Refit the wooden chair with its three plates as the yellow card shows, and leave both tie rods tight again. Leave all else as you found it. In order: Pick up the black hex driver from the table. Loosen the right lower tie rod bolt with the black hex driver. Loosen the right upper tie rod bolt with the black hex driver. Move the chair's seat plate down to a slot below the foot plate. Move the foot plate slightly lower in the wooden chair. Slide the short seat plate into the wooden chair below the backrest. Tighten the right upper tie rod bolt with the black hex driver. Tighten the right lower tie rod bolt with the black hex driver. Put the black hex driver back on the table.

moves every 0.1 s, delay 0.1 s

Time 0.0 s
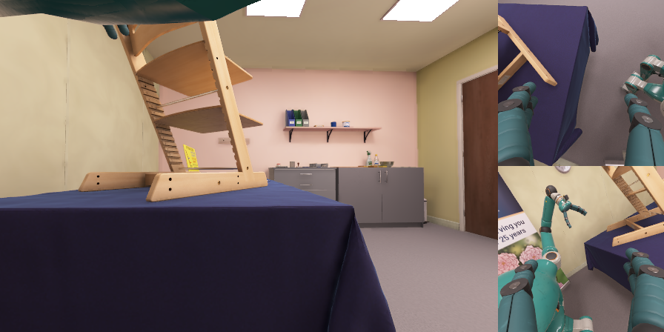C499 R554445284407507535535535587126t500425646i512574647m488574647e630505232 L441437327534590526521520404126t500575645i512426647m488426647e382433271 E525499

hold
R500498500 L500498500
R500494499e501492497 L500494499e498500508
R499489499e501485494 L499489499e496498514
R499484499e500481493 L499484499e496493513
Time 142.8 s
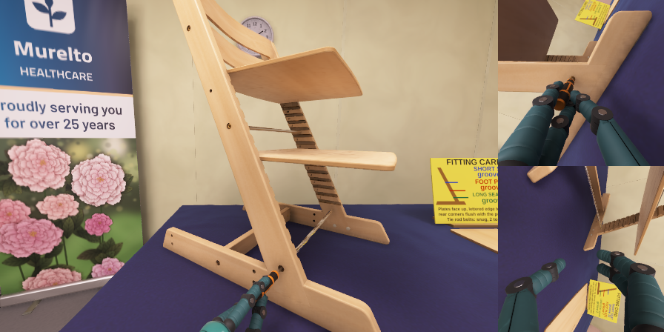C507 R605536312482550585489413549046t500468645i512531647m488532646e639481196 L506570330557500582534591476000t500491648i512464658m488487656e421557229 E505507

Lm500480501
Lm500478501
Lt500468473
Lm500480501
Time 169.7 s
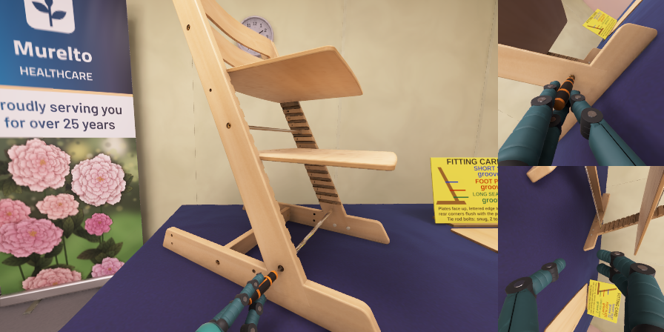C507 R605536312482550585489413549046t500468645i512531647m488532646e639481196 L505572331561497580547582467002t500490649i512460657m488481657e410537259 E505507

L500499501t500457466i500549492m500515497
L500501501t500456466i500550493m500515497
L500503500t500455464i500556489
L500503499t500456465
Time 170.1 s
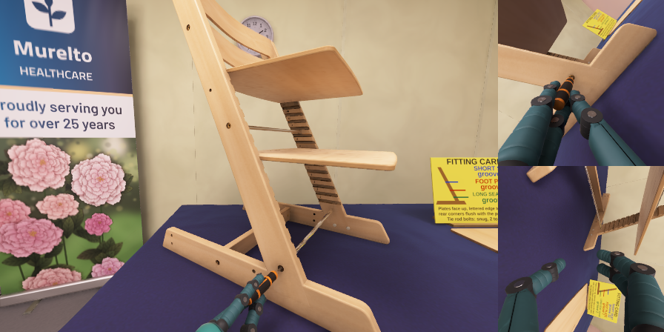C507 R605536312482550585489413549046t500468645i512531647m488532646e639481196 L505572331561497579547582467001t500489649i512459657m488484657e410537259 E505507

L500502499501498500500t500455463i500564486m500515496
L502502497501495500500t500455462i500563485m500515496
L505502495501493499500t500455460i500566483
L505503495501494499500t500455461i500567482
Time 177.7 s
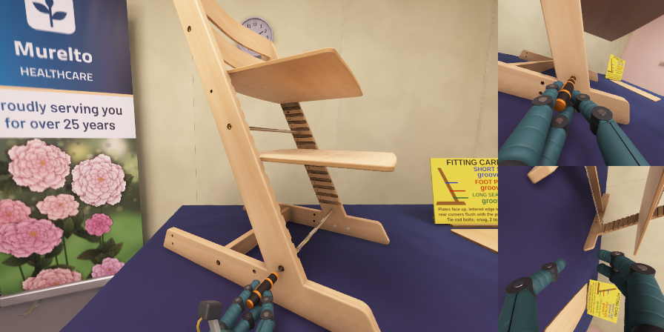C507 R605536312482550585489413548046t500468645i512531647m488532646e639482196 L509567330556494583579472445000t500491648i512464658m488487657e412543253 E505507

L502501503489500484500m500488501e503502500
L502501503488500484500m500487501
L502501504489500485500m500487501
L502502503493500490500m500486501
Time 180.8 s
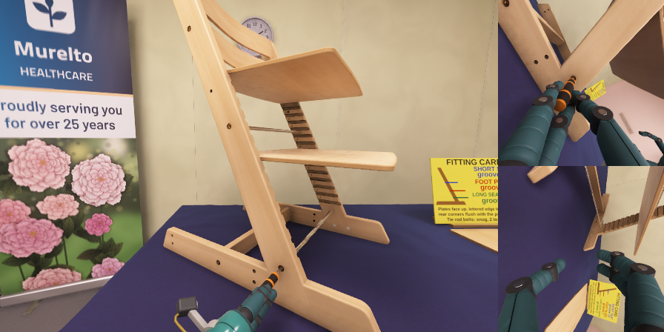C507 R605536312482550585489413548046t500468645i512531647m488532646e639481196 L508563330554497584533409475000t500491648i512464658m488486657e411546248 E505507

L500502505489499485500
L501503504493499491500
L501504504497500496500
hold
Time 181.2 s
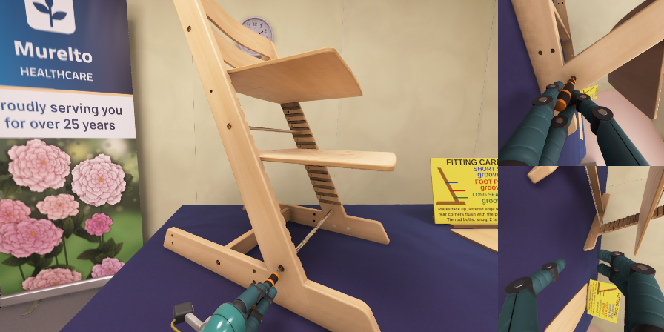C507 R605536312482550585489413548046t500468645i512531647m488532646e639481196 L507562331554497584515402488000t500491648i512464658m488486657e412547246 E505507

Lt500465471
L502504504499499499500
L501503504497500496500
L500503505494500493500t500466471e501499502
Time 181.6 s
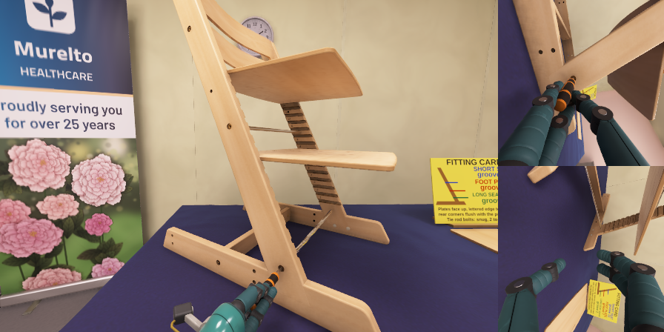C507 R605536312482550585489413548046t500468645i512531647m488532646e639481196 L507562331554497584513401489000t500492648i512465658m488486657e412547246 E505507

L500503505493500492500
L500503505494499492500
L500503505496499494500
hold
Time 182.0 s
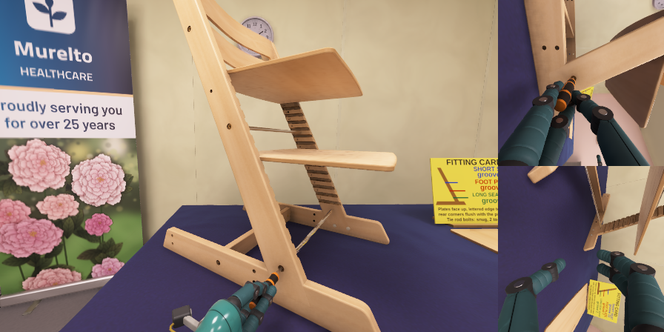C507 R605536312482550585489413549046t500468645i512531647m488532646e639481196 L506562331554498584502400497000t500492648i512465658m488486657e411547246 E505507

hold
L501504504
L501504504499500499500t500462474
L501503505495500494500
L500503505491499488500
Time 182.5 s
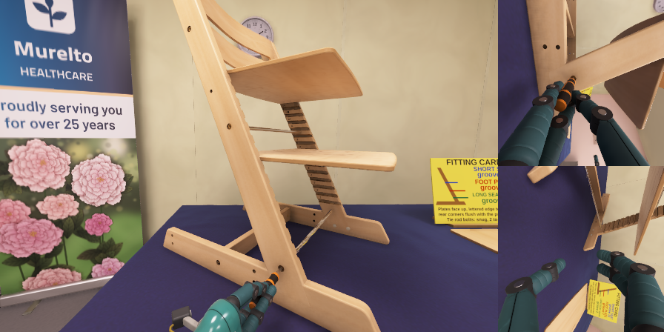C507 R605536312482550585489413548046t500468645i512531647m488532646e639481196 L506562331554498584499400498000t500491649i512465658m488486657e411547246 E505507

L499504506489499485500t500466476m500484501
L499505506488499485500t500467477i500566479m500484501
L499505506488499485500e504503497
L499505506489499486500e504503498
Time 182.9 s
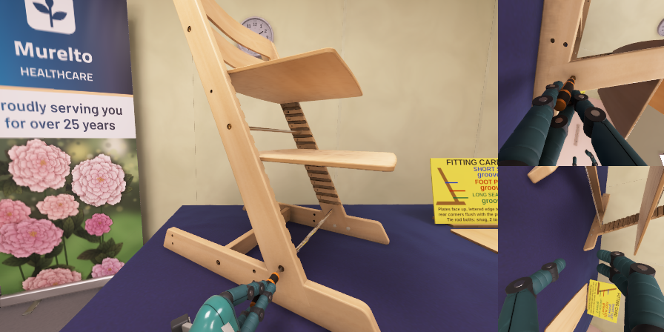C507 R605536312482550585489413548046t500468645i512531647m488532646e639481196 L505561332554499584478403513000t500491649i512464658m488485657e412549243 E505507

L500505505492500491500e504502499
Le503501501
Lt500466476
L502506504499499500500
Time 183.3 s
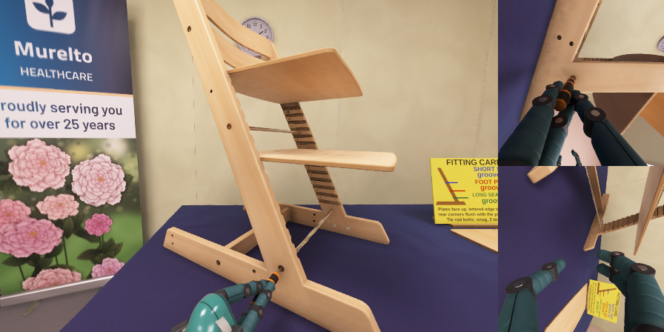C507 R605536312482550585489413549046t500468645i512531647m488532646e639481196 L504561333554499584467408520000t500491649i512464658m488486657e412549242 E505507

hold
Li500567478
L502505504i500566479
L501504502
L500504500t500465475
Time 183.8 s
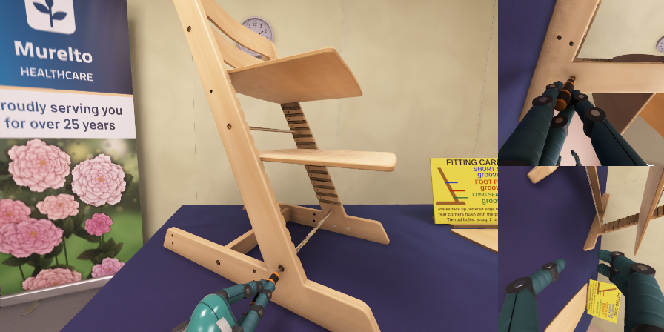C507 R605536312482550585489413548046t500468645i512531647m488532646e639481196 L504561333554499584467408520000t500491649i512464658m488486657e412550242 E505507

L500504499
L499504498i500567478
L499504497i500566479
L498504496i500567478m500484501
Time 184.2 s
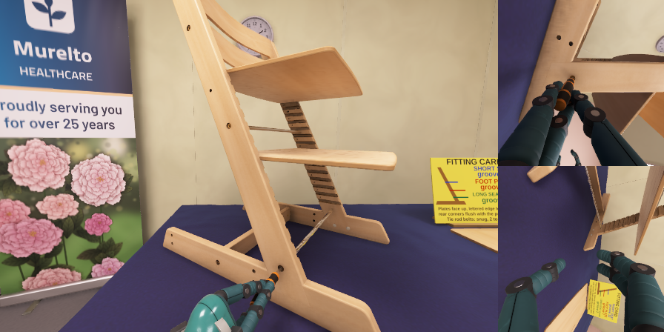C507 R605536312482550585489413549046t500468645i512531647m488532646e639481196 L504561332554498584466408520000t500491649i512464658m488485657e411550241 E505507

Li500566479
Lt500465474i500567478
L500502500499500501500i500566479m500483501
L500502500t500465474i500568478
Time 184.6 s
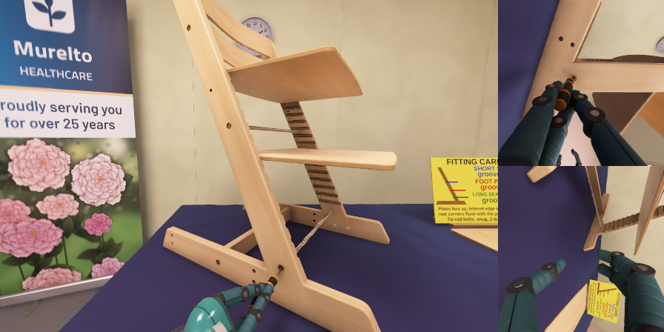C507 R605536312482550585489413548046t500468645i512531647m488532646e639481196 L503562331553499584467408520000t500490649i512463658m488485657e411550240 E505507

Lt500464474i500567479
L500502499t500468471i500568478
L497502496i500566479
L494501491i500568478
L491497487502500503500t500466470i500566479
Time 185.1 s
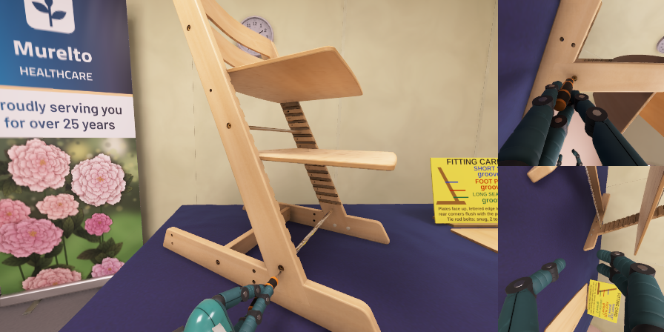C507 R605536311482550585489413549046t500468645i512531647m488532646e639481196 L503562330553500585467408521000t500490648i512463658m488485657e410550239 E505507

L488496484504501507500t500462465i500568478
L489493486507502512500t500464468i500566479e479489501
L491489491510502517500t500468473i500568478e479485509
L494486496513502522500i500566479e482482516
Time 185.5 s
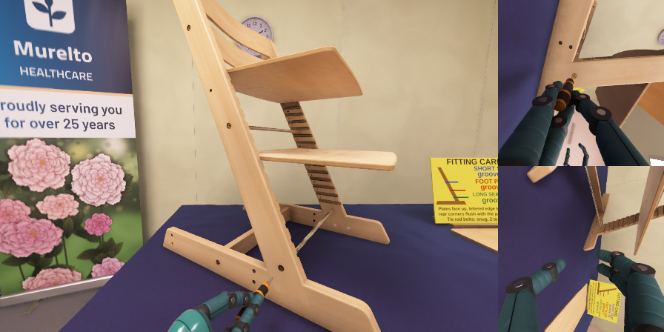C507 R605536312482550585489413548046t500468645i512531647m488532646e639481196 L498560324554501584477404515000t500490648i512463658m488486657e403547237 E505507

L497485500515502525500t500469474i500568478e485480521
L498484502517502526500t500470474i500566479e489479523
L499486502517501526500t500471475i500567478e491480521
L499486501518501526500t500472476i500566479e493482520
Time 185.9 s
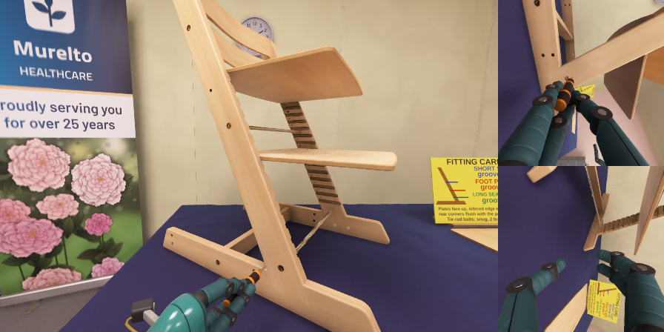C507 R605536312482550585489413549046t500468645i512531647m488532646e639481196 L497554323556502583513401494000t500491648i512464658m488486657e396539245 E505507

L499487501518501526500i500567478e495483518
L499489502518500526500i500566479e496483517
L498488502518500526500t500468474m500482501
L498490502518500526500t500469474i500565479
